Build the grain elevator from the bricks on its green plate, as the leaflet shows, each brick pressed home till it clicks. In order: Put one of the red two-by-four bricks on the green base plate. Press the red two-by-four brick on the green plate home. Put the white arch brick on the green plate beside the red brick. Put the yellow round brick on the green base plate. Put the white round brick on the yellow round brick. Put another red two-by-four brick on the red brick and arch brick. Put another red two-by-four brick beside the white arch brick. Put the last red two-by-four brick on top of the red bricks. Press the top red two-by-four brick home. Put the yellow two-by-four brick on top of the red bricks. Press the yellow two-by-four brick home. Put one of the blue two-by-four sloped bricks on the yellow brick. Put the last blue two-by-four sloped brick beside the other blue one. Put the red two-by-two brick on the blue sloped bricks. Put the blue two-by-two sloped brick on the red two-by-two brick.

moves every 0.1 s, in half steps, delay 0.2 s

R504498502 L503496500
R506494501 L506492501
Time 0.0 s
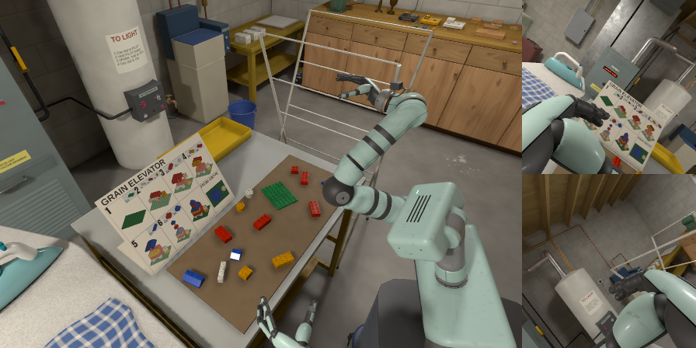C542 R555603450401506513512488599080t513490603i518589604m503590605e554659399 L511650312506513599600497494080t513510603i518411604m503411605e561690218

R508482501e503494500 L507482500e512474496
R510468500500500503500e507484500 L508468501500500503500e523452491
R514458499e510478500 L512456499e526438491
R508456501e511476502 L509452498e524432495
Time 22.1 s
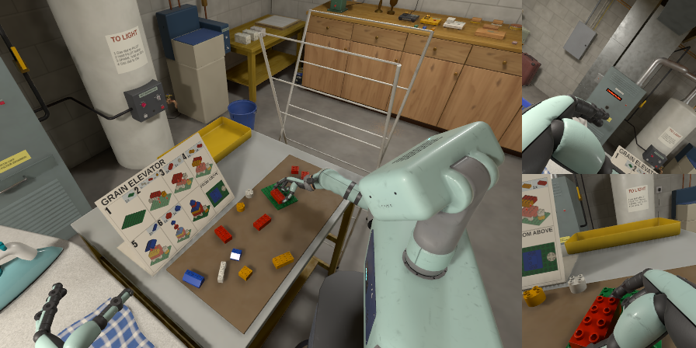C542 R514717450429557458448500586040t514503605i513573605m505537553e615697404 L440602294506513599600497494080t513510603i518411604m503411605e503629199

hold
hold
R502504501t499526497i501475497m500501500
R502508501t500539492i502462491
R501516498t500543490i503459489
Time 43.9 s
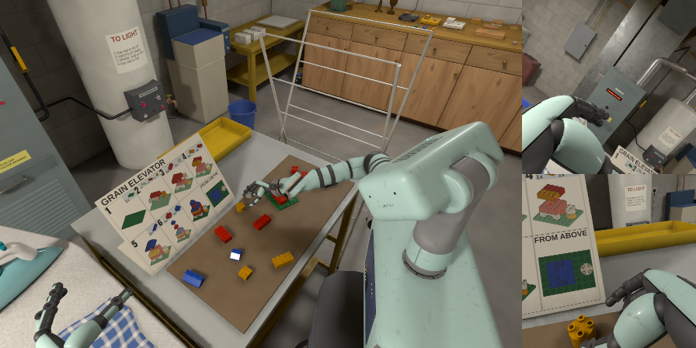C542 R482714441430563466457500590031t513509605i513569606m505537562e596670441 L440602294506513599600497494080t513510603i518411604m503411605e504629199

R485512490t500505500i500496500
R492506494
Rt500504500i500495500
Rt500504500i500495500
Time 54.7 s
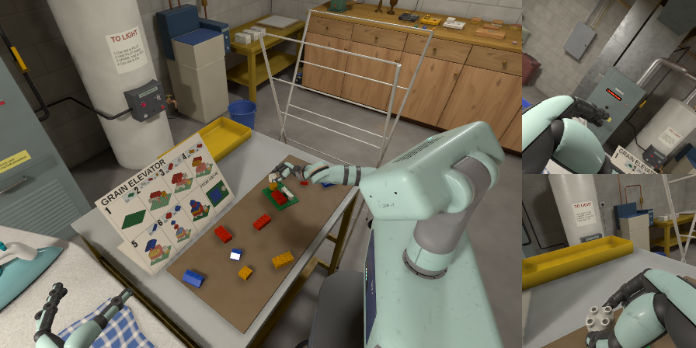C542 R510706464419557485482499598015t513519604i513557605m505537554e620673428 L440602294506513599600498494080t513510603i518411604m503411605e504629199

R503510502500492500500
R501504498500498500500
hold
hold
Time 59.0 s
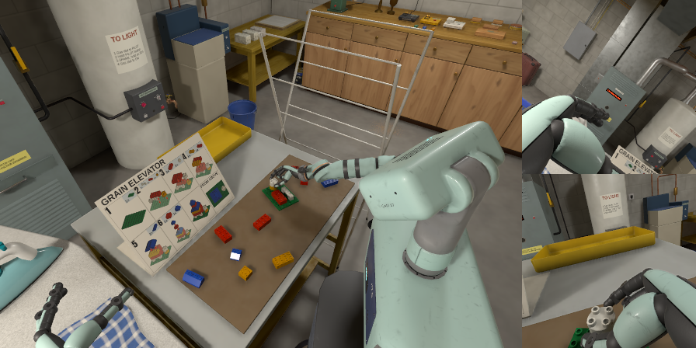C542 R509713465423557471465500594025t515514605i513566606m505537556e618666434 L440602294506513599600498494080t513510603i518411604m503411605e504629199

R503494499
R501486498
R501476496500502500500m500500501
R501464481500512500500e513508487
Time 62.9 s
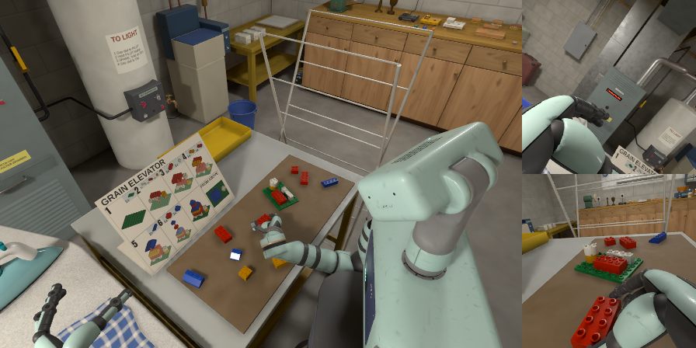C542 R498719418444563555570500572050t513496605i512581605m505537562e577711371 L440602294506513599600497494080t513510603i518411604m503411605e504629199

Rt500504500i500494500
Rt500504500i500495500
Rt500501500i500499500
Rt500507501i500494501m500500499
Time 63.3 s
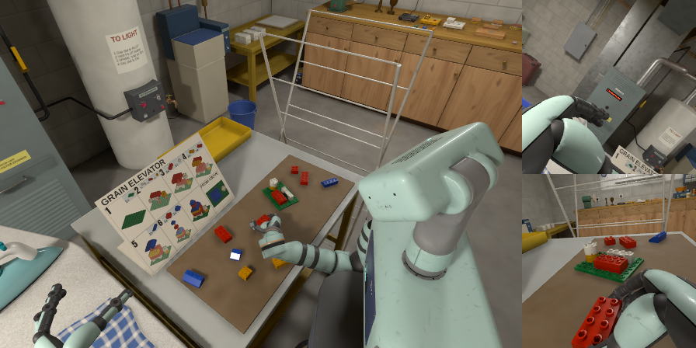C542 R497719419445563555571499571043t513500605i512575605m505537562e576711370 L440602294506513599600497494080t513510603i518411604m503411605e504629199

Rt500512500i501489500m500500497
Rt501514501i501486500
R503492502t501514500m500500497
R503482502t501514500i501486499m500500497
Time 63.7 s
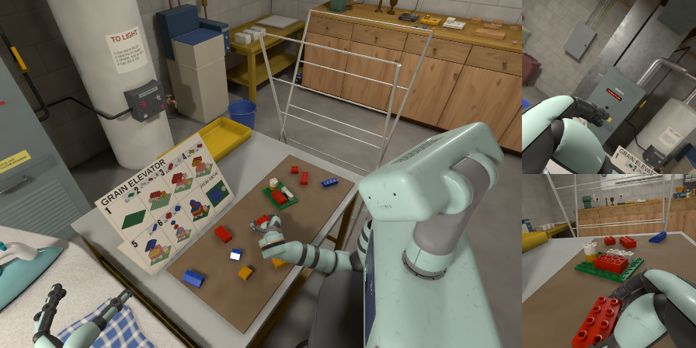C542 R497719419445563555570499571041t512502605i512574606m505537561e576711370 L440602294506513599600497494080t513510603i518411604m503411605e504629199

R507466507500502500500e491500511
R513448516500506500500m500500497e486500522
R526446534500510500500e488498521
R541460554500514500500e501500513
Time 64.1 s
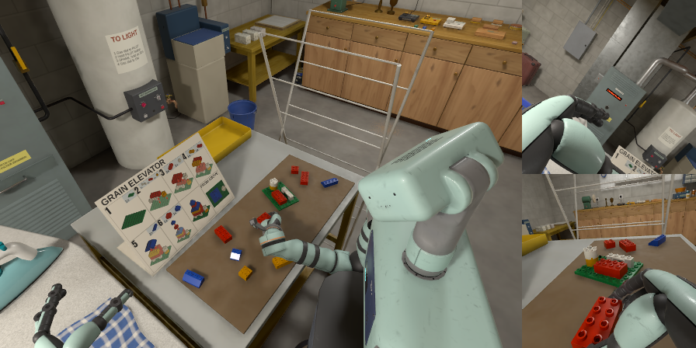C542 R498716419445563555571499571040t513502605i513573606m505537557e575711371 L440602294506513599600497494080t513510603i518411604m503411605e504629199

R550474565502514501500m500500498e510500514
R553482569502514501500e516502523
R553490569500514500500e516500527
R550496569500512500500m500501498e517500528
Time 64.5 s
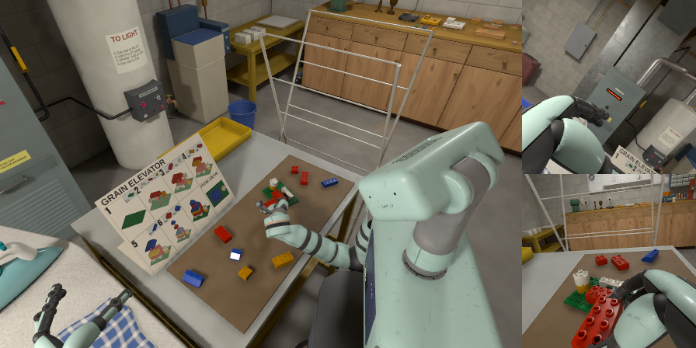C542 R506707430450563560577500564040t513502605i513573605m505537555e575711375 L440602294506513599600497494080t513510603i518411604m503411605e504629199

R541502561500512500500e514500526
R530512549500510500500
R517516536500506500500
R508516520500504500500
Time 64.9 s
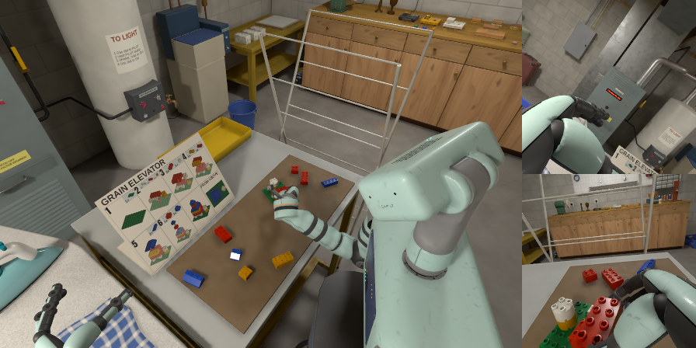C542 R516706445456563564583500556041t513502605i513573605m505538553e579711381 L440602294506513599600497494080t513510603i518411604m503411605e504629199

R503510509
hold
hold
hold
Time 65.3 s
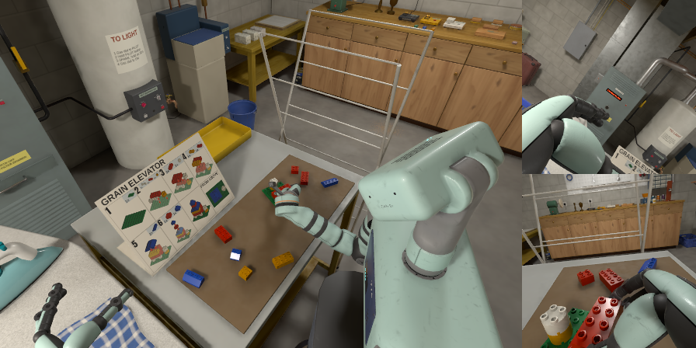C542 R519710450459563566585500553041t513502605i513573605m505538552e580711383 L440602294506513599600497494080t513510603i518411604m503411605e504629199

hold
hold
R501498498
hold
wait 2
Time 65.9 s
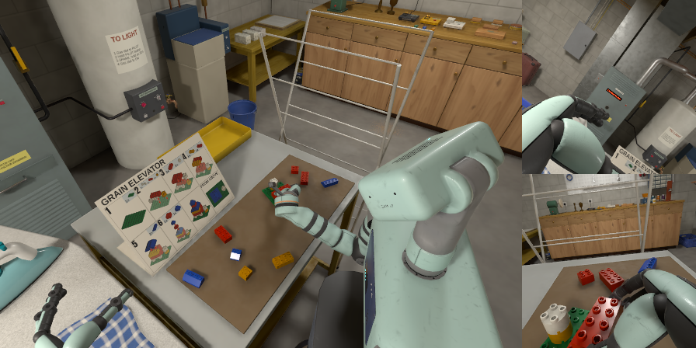C542 R518710450459563566584500553041t513502605i513573605m505538552e580711383 L440602294506513599600497494080t513510603i518411604m503411605e504629199

R495500511
R487502520500502500500
R488504518
R491504513
R496504509
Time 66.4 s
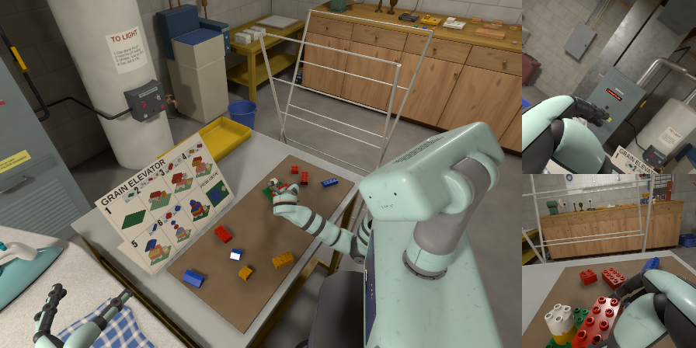C542 R517710452459563566585500553041t513502605i513573605m505538552e578711384 L440602294506513599600497494080t513510603i518411604m503411605e504629199

R499502504
R502504501
R502506501
R502506501
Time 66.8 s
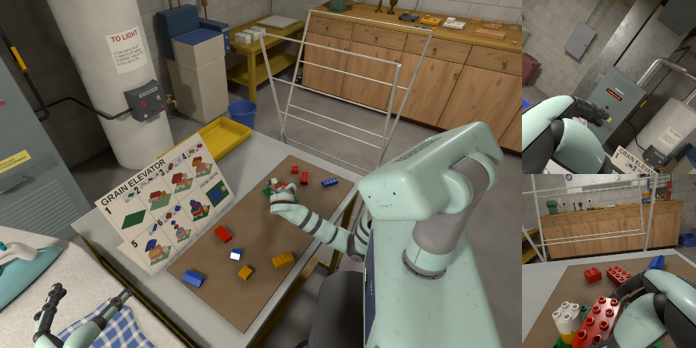C542 R515712454459563566585500553041t513502605i513573605m505538552e577711386 L440602294506513599600497494080t513510603i518411604m503411605e504629199

R502508501
hold
Rt497514500
hold
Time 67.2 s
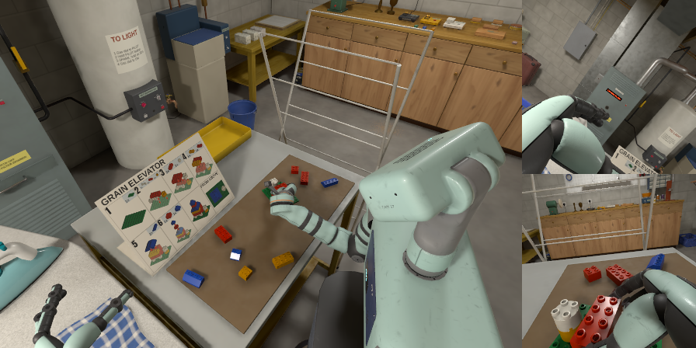C542 R515713454459563566585500553041t515502605i513573605m505538552e577711386 L440602293506513599600498494080t513510603i518411604m503411605e504629199

hold
R503502502
R505500503
R505500503
R508500503
R506502502
R503504502
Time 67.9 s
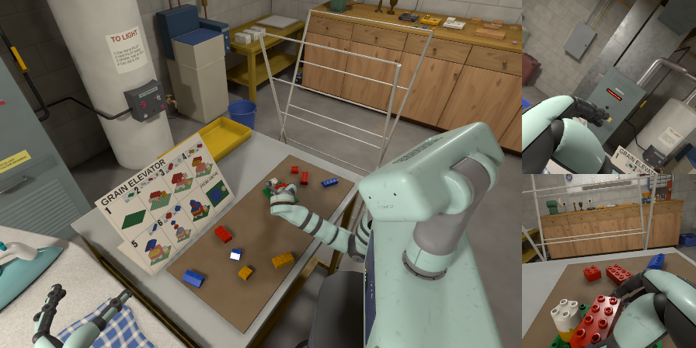C542 R515713454459563566585500553041t514502605i513572605m505538552e577711386 L440602293506513599600497494080t513510603i518411604m503411605e504629199

Re501498506
hold
hold
hold
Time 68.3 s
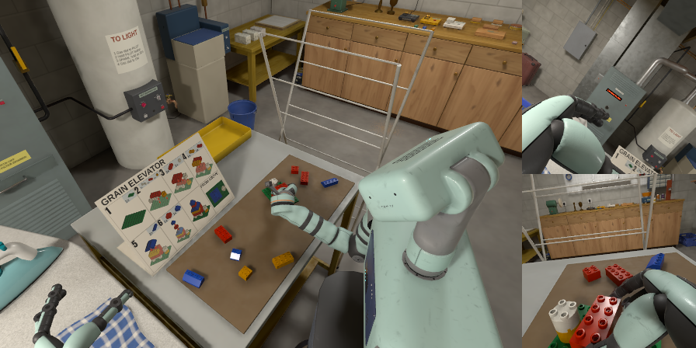C542 R516713454459563566585500553041t514501605i513572605m505538552e578711386 L440602293506513599600497494080t513510603i518411604m503411605e504629199

R503506502t498526498i502477497m500500501
R503510502t499540493i503464491
R503516502t499543491i503461489
R502522504t499544490i503460488
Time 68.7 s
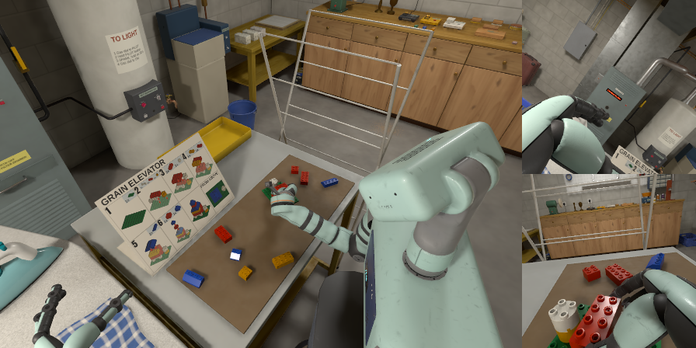C542 R516713454459563566585500553041t515502605i514572605m505538553e578711386 L440602293506513599600497494080t513510603i518411604m503411605e504629199

R502526504
R502528504t500543490
R502526504m500500499
hold
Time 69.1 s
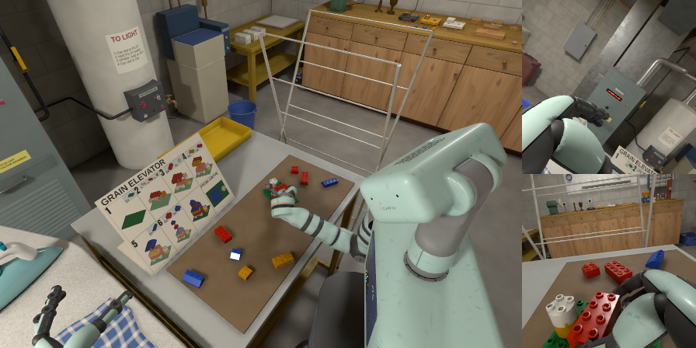C542 R516715454459562567585500553039t517503605i514572605m505538553e579711386 L440602293506513599600498494080t513510603i518411604m503411605e503629199

R502516504
Rt498534495i502469493
R501512506t499512500i500489499
R501508506t500499500i500501500
R500502507i500501500
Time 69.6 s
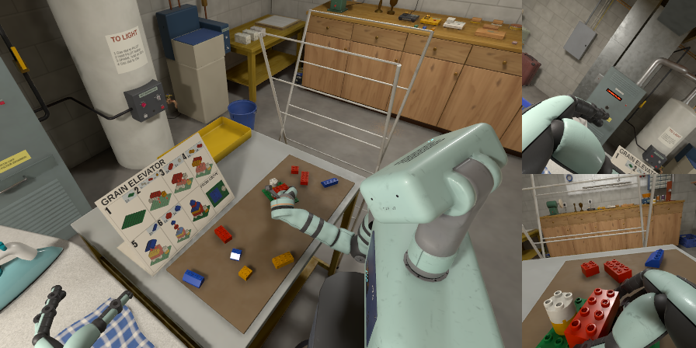C542 R516716453459563567585499553040t518502605i514572605m505538553e579711386 L440602293506513599600497494080t513510603i518411604m503411605e503629199

R499494504t499499500i500502500e497500505
R499484504t500499500i500502500m500500501e496500507
R501476503t499496500i500507500m500500502e492498502
R503482499t497495500i500508500m500499505e494498498
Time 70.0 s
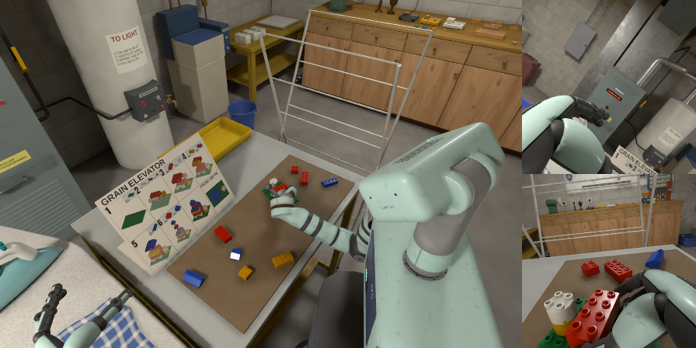C542 R516716454460563566585499553044t518499604i513574605m505538552e579711386 L440602294506513599600497494080t513510603i518411604m503411605e503629199

Rt496497500m500498506e497498501
Rt496501500i499502500m500499506
Rm500500505
Rt498502500m500500504
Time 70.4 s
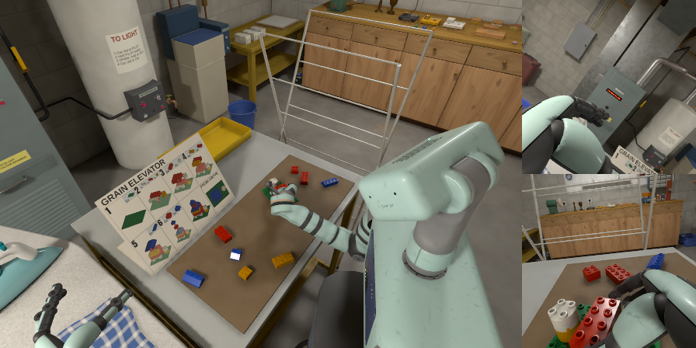C542 R516713454459563566585500553052t515495604i513582605m505536557e578711386 L440602294506513599600498494080t513510603i518411604m503411605e504629199

hold
R503490499
R503480499
R513468506500494500500
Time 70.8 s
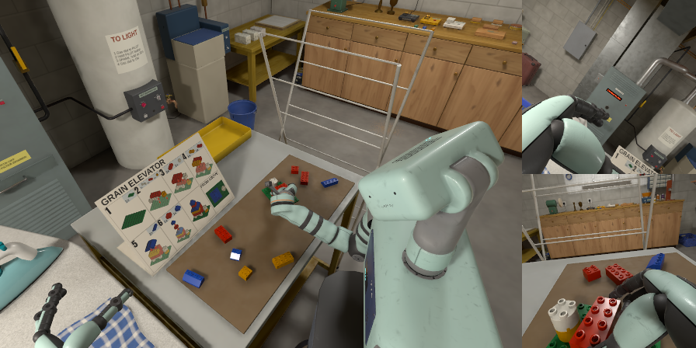C542 R516713454459563566585500553049t513497604i513581605m505536562e578711386 L440602294506513599600497494080t513510603i518411604m503411605e504629199

R531458518500480500500
R552466530500466500500t500496500i500504500
R575482543500456500500
R587496550500452500500e668444547
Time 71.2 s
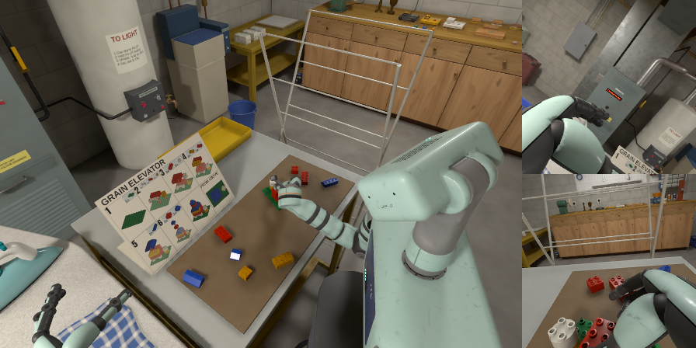C542 R520706456452563561579500562049t513497604i512582605m505536562e582710388 L440602294506513599600497494080t513510603i518411604m503411605e504629199

R588504552500450500500e677412548
R585506552500450500500e670380548
R582508550499452502500e644362540
R573512546499458502500e604370531
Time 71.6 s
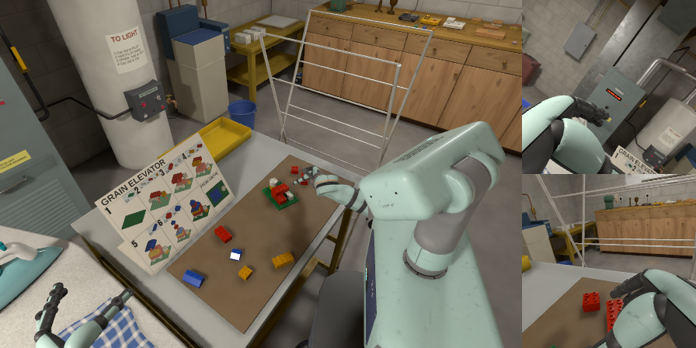C542 R538706467434563540551499586055t513493604i512585605m505536562e617698399 L441602294506513599600498494080t513510603i518411604m503411605e504629199

R557512540500464500500
R539510531500474500500
R520510521502484501500
R505508511502492501500
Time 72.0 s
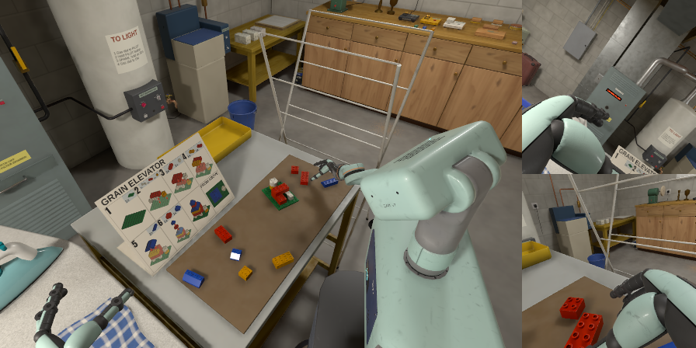C542 R551709475425563517523500597055t513493604i512585605m505536562e641670407 L440602294506513599600498494080t513510603i518411604m503411605e503629199

R501502503
hold
hold
hold
R496504499
